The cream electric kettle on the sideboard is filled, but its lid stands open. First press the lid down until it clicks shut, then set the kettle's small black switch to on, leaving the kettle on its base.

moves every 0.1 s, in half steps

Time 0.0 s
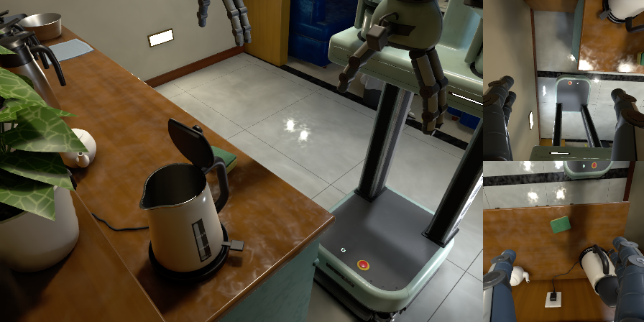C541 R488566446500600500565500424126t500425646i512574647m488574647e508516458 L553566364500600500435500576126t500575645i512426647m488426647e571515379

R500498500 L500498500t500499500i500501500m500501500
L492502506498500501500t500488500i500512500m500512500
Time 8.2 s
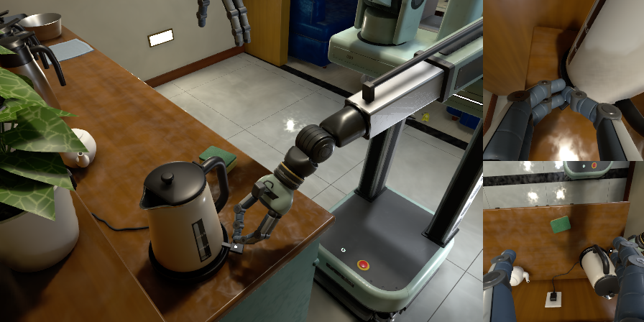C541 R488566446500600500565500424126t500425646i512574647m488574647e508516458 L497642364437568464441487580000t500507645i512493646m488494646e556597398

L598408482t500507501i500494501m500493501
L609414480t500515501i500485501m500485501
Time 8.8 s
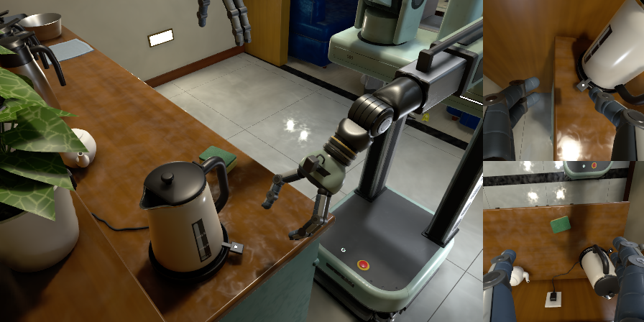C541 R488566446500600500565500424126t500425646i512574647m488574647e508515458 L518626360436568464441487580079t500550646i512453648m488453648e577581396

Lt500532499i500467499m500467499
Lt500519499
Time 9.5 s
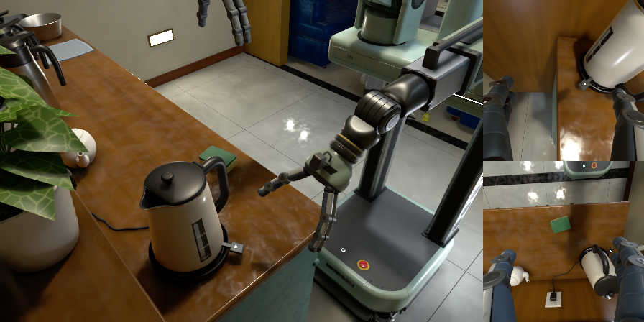C541 R488566446500600500565500424126t500425646i512574647m488574647e508515458 L520624360437568464441487580126t500575646i512426647m488426647e579580396

hold
hold
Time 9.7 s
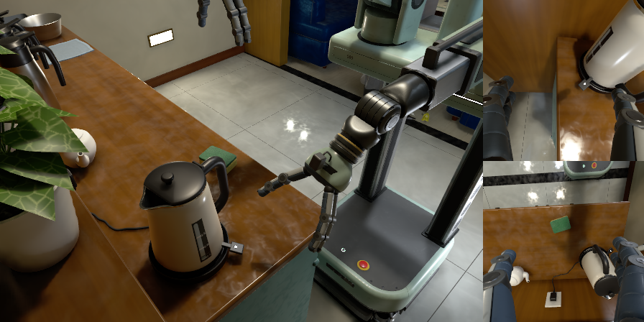C541 R488566446500600500565500424126t500425646i512574647m488574647e508515458 L520624360437568464441487580126t500576646i512426647m488426647e579580396

hold
hold
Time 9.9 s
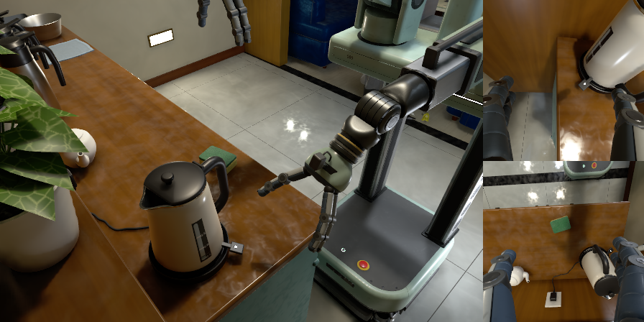C541 R488566446500600500565500424126t500425646i512574647m488574647e508515458 L520624360437568464441487580126t500576646i512426647m488426647e579580396

hold
hold
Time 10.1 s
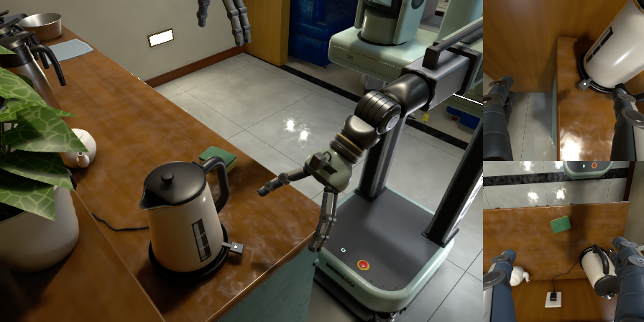C541 R488566446500600500565500424126t500425646i512574647m488574647e508515458 L520624360437568464441487580126t500576646i512426647m488426647e579580396

done
